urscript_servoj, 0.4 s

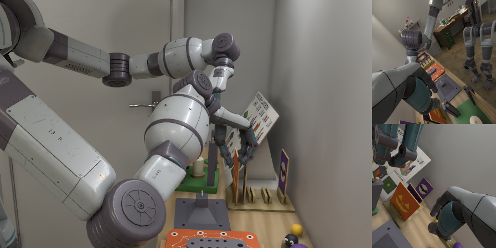R joints 52 21 -54 110 12 -94 48, 669 22 1018, 12 -10 -99, 99 11 10, 18, tips 21 39 153, 30 77 155, 6 77 155. L joints 67 44 -49 88 105 -96 -73, 646 219 1093, 0 -3 -100, 38 92 -3, 16, tips 22 -40 153, 30 -76 155, 6 -76 155. Torso joints 562. Base. Camera 335 -972 1414, 17 95 -27, 98 -17 2
servoj([0.9133, 0.3630, -0.9395, 1.9255, 0.2142, -1.6420, 0.8305]) # right
rq_move(216) # right
set_thumb([0.021, 0.039, 0.153]) # right
set_index([0.030, 0.077, 0.155]) # right
set_middle([0.006, 0.077, 0.155]) # right
servoj([1.1686, 0.7731, -0.8586, 1.5322, 1.8309, -1.6694, -1.2759]) # left
rq_move(222) # left
set_thumb([0.022, -0.040, 0.153]) # left
set_index([0.030, -0.076, 0.155]) # left
set_middle([0.006, -0.076, 0.155]) # left
set_torso([0.562])
set_base([0.000, 0.000, 0.0000])

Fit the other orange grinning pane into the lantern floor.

servoj([0.9149, 0.3631, -0.9381, 1.9276, 0.2150, -1.6430, 0.8302]) # right
set_thumb([0.022, 0.039, 0.154]) # right
servoj([1.2695, 0.6623, -0.9671, 1.3946, 1.8421, -1.8195, -1.5304]) # left
set_thumb([0.022, -0.039, 0.153]) # left
set_base([0.000, 0.000, -0.0001])
